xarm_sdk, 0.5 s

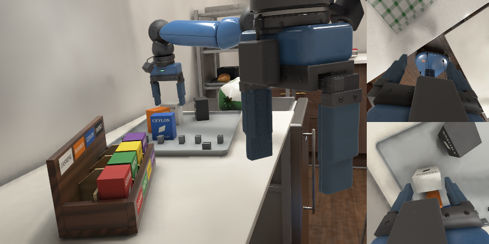R 344 -685 84, -8 -7 -99, -68 73 0, 77. L 562 156 165, 0 0 -100, 0 -100 0, 94. Base. Camera 787 418 287, -39 -89 -23, -91 42 -8
right.set_servo_cartesian([344.2, -685.3, 84.4, -179.9, -6.2, -137.0])
right.set_gripper_position(692)
left.set_servo_cartesian([561.8, 155.8, 164.9, -180.0, 0.0, 0.0])
left.set_gripper_position(850)
base.move(0.0, 0.0, 0.0)

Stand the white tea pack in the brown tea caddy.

right.set_servo_cartesian([344.3, -685.2, 83.7, -179.9, -6.2, -137.0])
right.set_gripper_position(530)
left.set_servo_cartesian([562.0, 155.9, 164.8, -180.0, 0.0, 0.0])
base.move(-0.1, 0.1, 0.0)
